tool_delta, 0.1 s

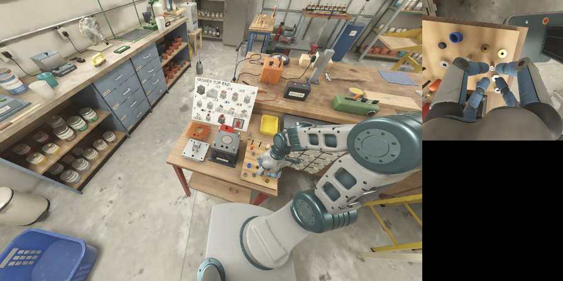R 283 681 318, 0 100 0, -84 0 -54, 26, tips 0 -23 156, 22 0 155, 0 22 155, -22 0 155. Base. Camera 749, 0 80 60, 100 0 0

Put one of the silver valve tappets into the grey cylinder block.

R500500509500500500499t500500500i500500501m500500501r500500501
